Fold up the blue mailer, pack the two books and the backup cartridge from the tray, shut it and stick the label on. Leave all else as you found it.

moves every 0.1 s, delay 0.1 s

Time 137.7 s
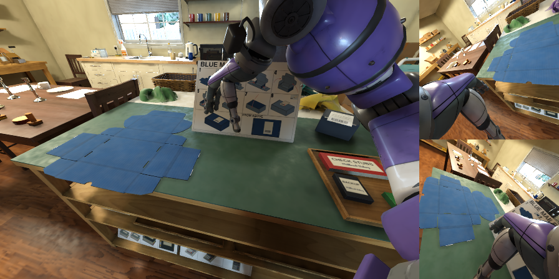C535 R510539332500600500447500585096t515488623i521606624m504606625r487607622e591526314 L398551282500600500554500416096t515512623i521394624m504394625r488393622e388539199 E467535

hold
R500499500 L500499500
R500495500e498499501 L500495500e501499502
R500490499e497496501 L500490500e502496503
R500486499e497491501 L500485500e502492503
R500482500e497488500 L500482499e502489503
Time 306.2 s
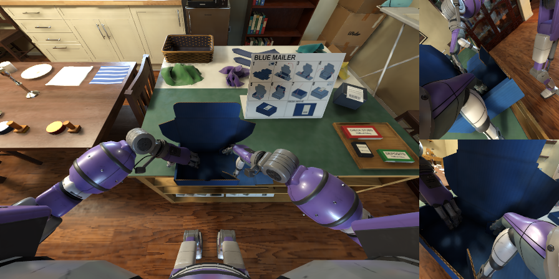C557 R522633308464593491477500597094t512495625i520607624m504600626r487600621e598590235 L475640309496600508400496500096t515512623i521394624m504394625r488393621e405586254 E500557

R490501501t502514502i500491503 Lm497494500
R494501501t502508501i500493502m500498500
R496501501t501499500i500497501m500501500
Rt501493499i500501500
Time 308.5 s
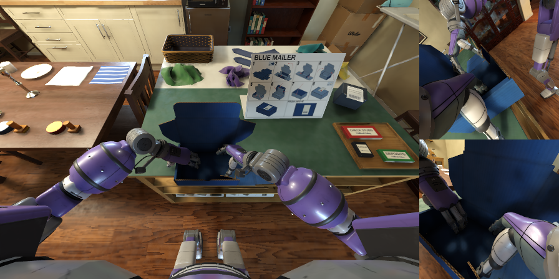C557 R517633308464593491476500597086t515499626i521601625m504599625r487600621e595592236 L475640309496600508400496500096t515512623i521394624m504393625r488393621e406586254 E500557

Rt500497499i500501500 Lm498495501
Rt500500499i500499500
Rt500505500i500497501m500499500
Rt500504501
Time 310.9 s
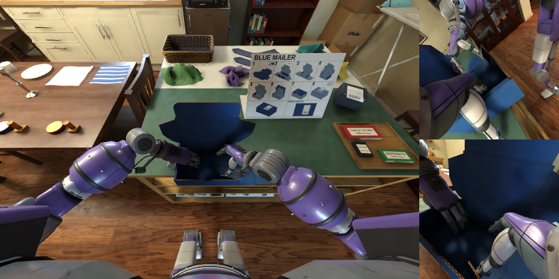C557 R517633308464593491476500597084t514500626i521600626m504598626r487600621e595592236 L475640309496600508400496500096t515512623i521394624m504394626r488393621e406586254 E500557

Rt501501500
Ri500499501 Lm498494500
hold
Ri500499500
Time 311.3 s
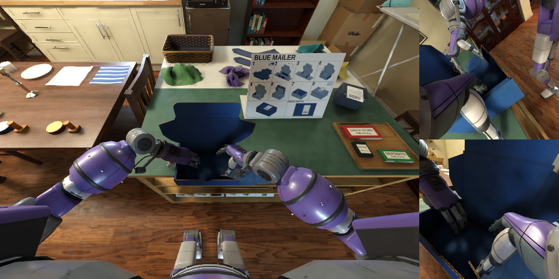C557 R517633308464593491476500597083t515501626i521600626m504598626r487600621e595592236 L475640309496600508400496500096t515512623i521394624m504394625r488393621e406586254 E500557

hold
hold
hold
hold
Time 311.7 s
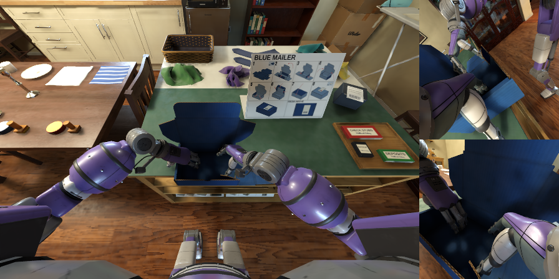C557 R517633308464593491476500597080t515501626i520595627m504598626r487600621e595592236 L475640309496600508400496500096t515512623i521394624m504393625r488393621e406586254 E500557

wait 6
Rt500499500
hold
hold
Rt501500500
Rt501501500i500504499
Rm500499500
hold
hold
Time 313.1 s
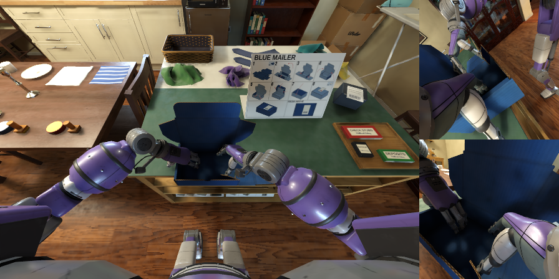C557 R517633308464593491476500597080t515503626i520597627m504597626r487600621e595592236 L475640309496600508400496500096t515512623i521394624m504393625r488393621e406586254 E500557

Rt500498500m500501500 Lm498495500
Rt500497499i501503499
Rt500496499
Rt500498499 Lm498495501
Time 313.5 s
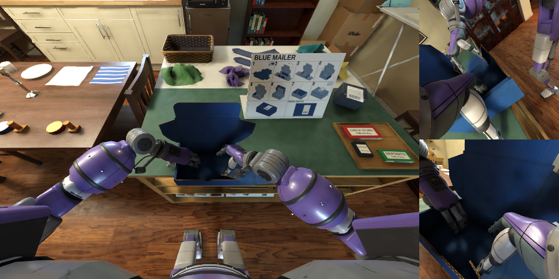C557 R517633308464593491476500597081t515502626i521597627m504597626r487600621e595592236 L475640309496600508400496500096t515512623i521394624m504393625r488393621e406586254 E500557

Rt500498500
Rt500497500i500505499m500501500
hold
hold
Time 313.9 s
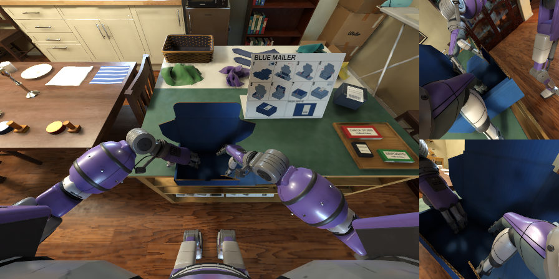C557 R517633308464593491476500597085t514499626i521601626m504598626r487600621e595592236 L475640309496600508400496500096t515512623i521394624m504394625r488393621e406586254 E500557

Rt501502500i500499500
Rt501503500
R501492501500498500500t501502500r500501500
R503474501501494498500t500495499i500503500m500503500r500503500e512489514
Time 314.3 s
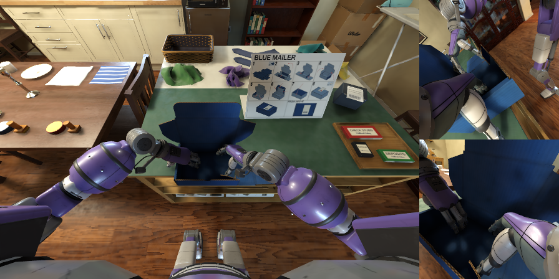C557 R517631308464593490474500597081t515502626i521599626m504598626r487601621e596592237 L475640309496600508400496500096t515512623i521394624m504394625r488393621e406586254 E500557

R507465502501490497500t500488498i500506499m500507500r500505500e519483521
R512469502502486497500t500486497i500506498m500508499r500505500e523478521
R516481502502484497500t501489497r501505500e524476517
R519492502502482497500t500495498
